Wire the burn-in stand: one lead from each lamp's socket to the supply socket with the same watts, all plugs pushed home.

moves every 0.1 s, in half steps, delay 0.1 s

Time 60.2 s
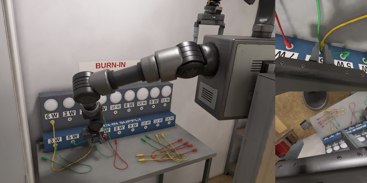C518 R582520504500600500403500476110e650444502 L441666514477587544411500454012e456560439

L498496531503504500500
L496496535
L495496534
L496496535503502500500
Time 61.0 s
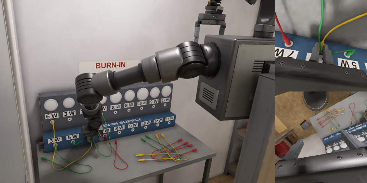C518 R582519503500600500403500476110e650444502 L440666518477587544411500455012e457562443

R498502511 L493496535
R500502510
hold
L501496522506502501500
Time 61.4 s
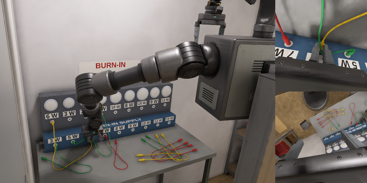C518 R582520503500600500403500476110e650444502 L439666519477587544411499455012e457562443

L511496502504502499500
L518496487
R502500503 L522496476502502499500
L525496474
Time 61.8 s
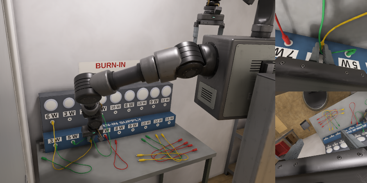C518 R581520505500600500403500477110e650444502 L439666519476586546411500454012e456561441

R511498492 L524496475
hold
hold
hold
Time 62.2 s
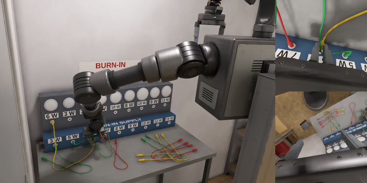C518 R583520503500600500403500476110e650444502 L442665514477586545411500455012e456560439

L502486509
L504466505
L502448503e488466494
L503448508
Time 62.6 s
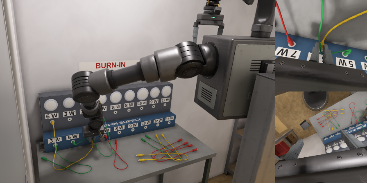C518 R581520504500600500403500476110e650444502 L442663515477587545411500455012e455558438

L505460516
L505480521
R506500505 L508506521
L511526519
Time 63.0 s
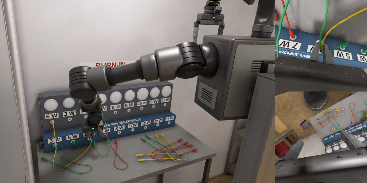C518 R581520504500600500403500476110e650444502 L440657515477587544411500454012e454555438

L511534512
L509532506
L504524502
L504516502
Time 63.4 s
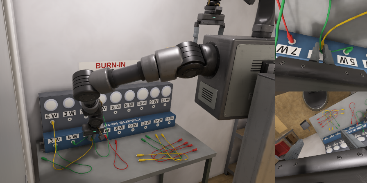C518 R582520504500600500403500476110e650444502 L441663517478587545411500455012e456559440

L501508502
hold
hold
hold
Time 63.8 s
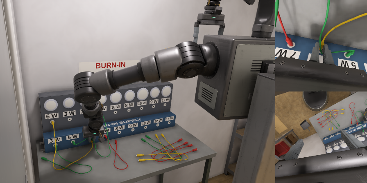C518 R582520504500600500403500476110e650444502 L441666517478586545411500455012e456560441

L499500498
L496502498498498501500
L496502501
L496500505
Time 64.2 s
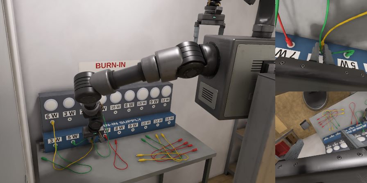C518 R582520504500600500403500476110e650444502 L441666517477587545411500455012e456561441

L494498512
L491498519503500500500
L489498526
L487498529505500504500
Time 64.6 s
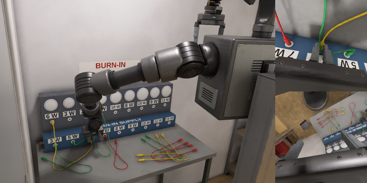C518 R582520504500600500403500476110e650444502 L440666518477587544411500454012e457561442

L486498528
L487498527
R497502510 L491498524
hold
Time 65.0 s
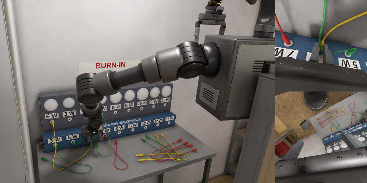C518 R582520503500600500403500476110e650444502 L439666519477587544411499455012e457562443

hold
L497498510503500500500
L503498500500500500500
L503498498
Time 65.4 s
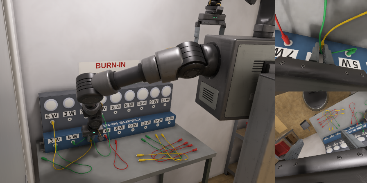C518 R583520503500600500403500476110e650444502 L439666520477587544411499455012e457562443

R501500502 L503498498
hold
hold
hold
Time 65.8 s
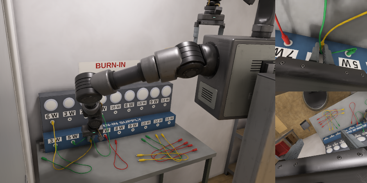C518 R582520504500600500403500477110e650444502 L439666520477587544411499455012e457562443

L502498499500500500500 B500500500
hold
hold
hold
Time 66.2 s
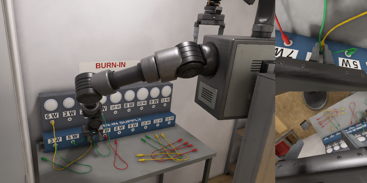C518 R582520504500600500403500477110e650444502 L439666520477587544411499455012e457562443

hold
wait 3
L502498499500500500516
hold
hold
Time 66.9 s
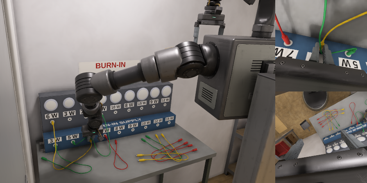C518 R582520504500600500403500477110e650444502 L439666520477587544411499455012e457562443

hold
L499494496
R500500500 L501472482500498500500
L497448460501494502500
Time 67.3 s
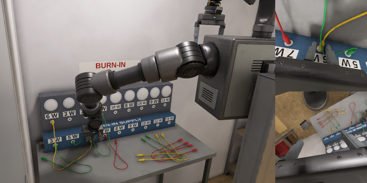C518 R582520504500600500403500477110e650444502 L439665519477587544411499454028e456560441

L473432433501482502500
L446428413500468500500
L425434409500456500500
L415446409502450499500
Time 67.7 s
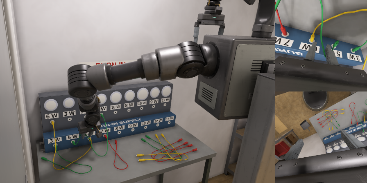C518 R582520504500600500403500477110e650444502 L432652505470587540419499441028e452547428

L407460412500448500500
L400474415500446500500
L396496423500446500500
L393524430502446499500
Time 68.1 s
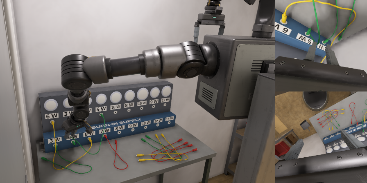C518 R582520504500600500403500477110e650444502 L413644487457586527446499416028e452541423

L408562453500452500500
L430590480500460500500e514578569
L460592500500474500500
L478570511500486503500
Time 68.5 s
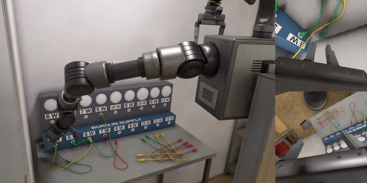C518 R582520504500600500403500477110e650444502 L397655479452587514472500404028e453551430

L496542508498494501500
hold
hold
hold
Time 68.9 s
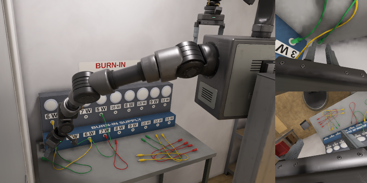C518 R582520504500600500403500477110e650444502 L395665480451587510479500402028e456560438

hold
hold
hold
L501500502
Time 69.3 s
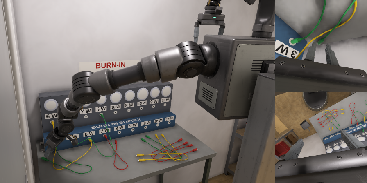C518 R582520504500600500403500477110e650444502 L395665480451587510479500402028e456560438

L501500502
hold
hold
hold
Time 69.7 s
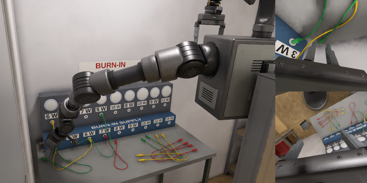C518 R582520504500600500403500477110e650444502 L395665480451587510479500402028e456560438

L485520503500506500500
L472538506500512500500
L468546507500510500500
L470538507501506502500
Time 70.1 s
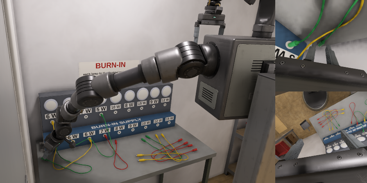C518 R582520504500600500403500477110e650444502 L390671481452587513474500404028e459567444

L482524506501504502500
L494508502
hold
hold
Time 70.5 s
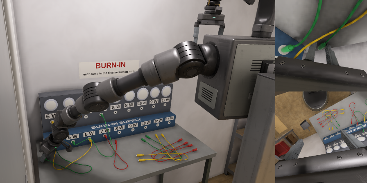C518 R582520504500600500403500477110e650444502 L388674482452586514472500404028e462572448

hold
hold
L500500500500500500472
hold
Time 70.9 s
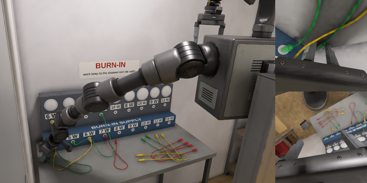C518 R582520504500600500403500477110e650444502 L388674482452586514472500404028e462572448

L500498500
hold
hold
hold
L502494499
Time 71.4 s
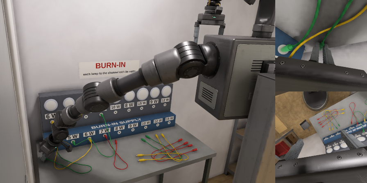C518 R582520504500600500403500477110e650444502 L388674482452586514472500404012e463572448

L505470494500502500500
L509438488500506500500
L520410483500514500500
L533394481500524500500
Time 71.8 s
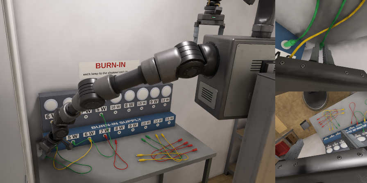C518 R582520504500600500403500477110e650444502 L388668481452586515470500405012e458565441

L543386483499532498500
L551390492500538497500
L561406515500540497500
L570428538500542500500
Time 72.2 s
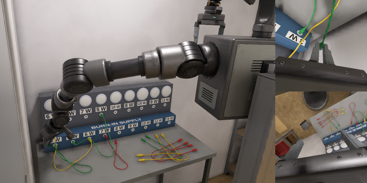C518 R582520504500600500403500477110e650444502 L398644478456586526449500414012e452539420

L576460566500544500500
L578488582499544498500
L571506599499542498500
L554510607500540500500
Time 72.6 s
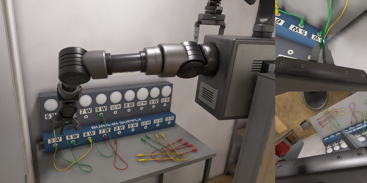C518 R582520504500600500403500477110e650444502 L411637489464586536428499430012e451536419

L525508611502536499500e499540566
L498504608502530499500e501542579
L477498594500520500500
L474500569500510500500
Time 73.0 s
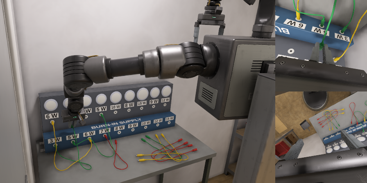C518 R582520504500600500403500477110e650444502 L416639513476586544412500452012e452546434

L481500539
hold
hold
hold
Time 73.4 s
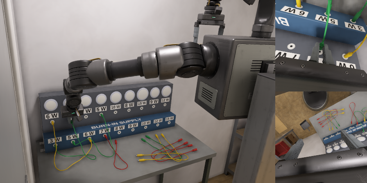C518 R582520504500600500403500477110e650444502 L413639520477586545411500455012e453548439

L502498499
hold
L500500503
L495498506
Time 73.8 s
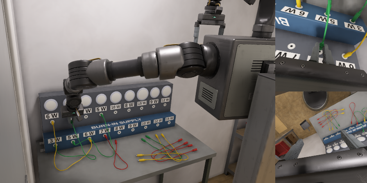C518 R582520504500600500403500477110e650444502 L413639520477586545411500454012e452548439

L492496513
L490498517
L489500523
L489502526501500502500
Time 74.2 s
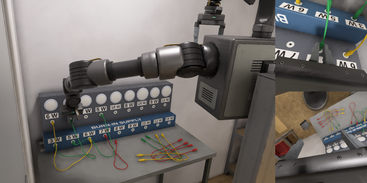C518 R582520504500600500403500477110e650444502 L412638522477586545411500455012e453549442

L489500526502500503500
L491500524
hold
L491500522
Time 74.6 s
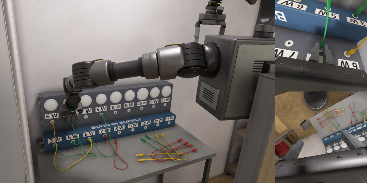C518 R583520503500600500403500476110e650444502 L411638524477587544411499454012e454550445

L493500520
hold
L496500518506500501500
L497500512503500500500
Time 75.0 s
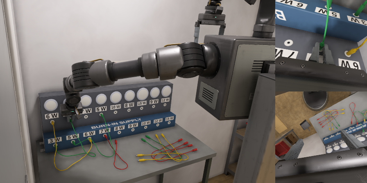C518 R583520503500600500403500476110e650444502 L410638524477587544411499454012e454550446

L501500504500500500500
L502500499
hold
hold
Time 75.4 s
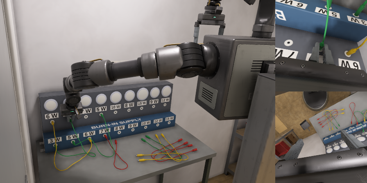C518 R582520504500600500403500477110e650444502 L410638524476587544411499454012e453550445

hold
hold
L503500500500502500516
L503500500
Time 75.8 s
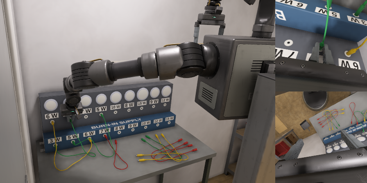C518 R582520504500600500403500477110e650444502 L410639524476587544411499454012e453550445

hold
hold
L502494496
L509478481
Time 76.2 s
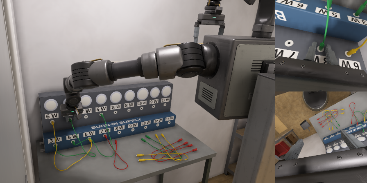C518 R582520504500600500403500477110e650444502 L411639524477587544411499455028e453550445

L519462461
L536462431500502500500
L556474414500506500500
L582496422500510500500
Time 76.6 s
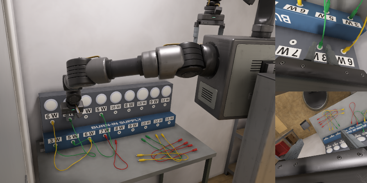C518 R582520504500600500403500477110e650444502 L414633517477587544411499455028e451544435

L602514450500512500500
L614526486500512497500
L615528514500512497500
L617530530499512498500
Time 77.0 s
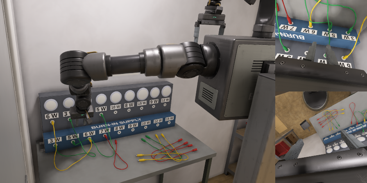C518 R582520504500600500403500477110e650444502 L436635506480586546407499462028e451539423

L618530532500512500500
L618530532500514500500e504538539
L615532532500514500500e506542545
L608542535502512499500e509548553
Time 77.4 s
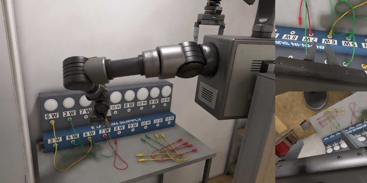C518 R582520504500600500403500477110e650444502 L457641512484587547405499470028e452545428

L599558536500510497500e516560555
L570578538499510498500e521568552
L539590533500508500500e526568548
L514586522500506500500
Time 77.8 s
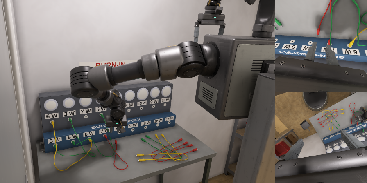C518 R582520504500600500403500477110e650444502 L477654520489587548402500478028e456560441

L501562514
L496534505
hold
L500500500
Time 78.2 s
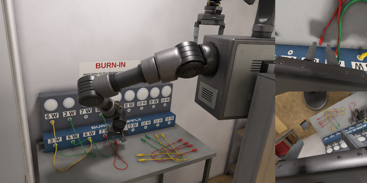C518 R582520504500600500403500477110e650444502 L477665523490587549402500480028e458565444

hold
hold
hold
hold
L500498497
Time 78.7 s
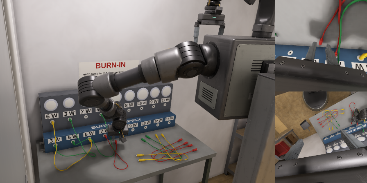C518 R582520504500600500403500477110e650444502 L477665523490587549402500480028e458565445

hold
hold
hold
L496520515
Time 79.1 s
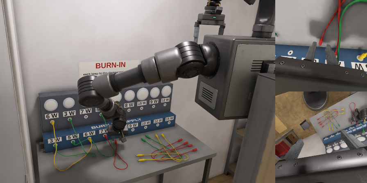C518 R582520504500600500403500477110e650444502 L477665523490587549402500480028e458565444

L493538530500502500500
L495544536
L494538532
L497524517
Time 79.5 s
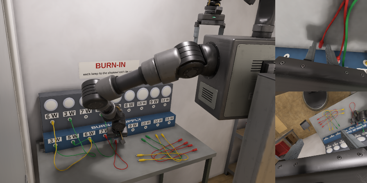C518 R582520504500600500403500477110e650444502 L476673529491587549402500481028e462571450

L499508506
hold
hold
L500500500
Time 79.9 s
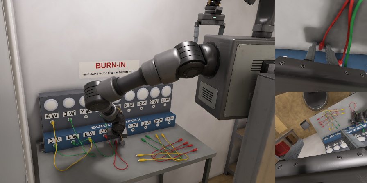C518 R582520504500600500403500477110e650444502 L476674529490587549402500481028e463572451

L500500500500500500472
hold
hold
hold
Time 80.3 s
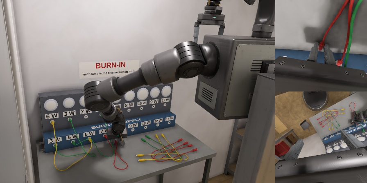C518 R582520504500600500403500477110e650444502 L476674530490587549402500481012e463572451

hold
hold
L500484497
L503456490
L506424481500496500500
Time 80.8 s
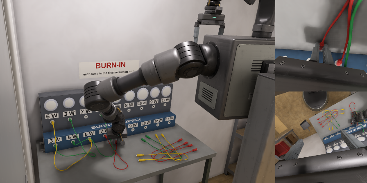C518 R582520504500600500403500477110e650444502 L476672529490587549402500481011e461570449

L503402468500492500500
L499392458500490500500e465428456
L493390453500490500500e468424454
L478400454500488500500e474428452
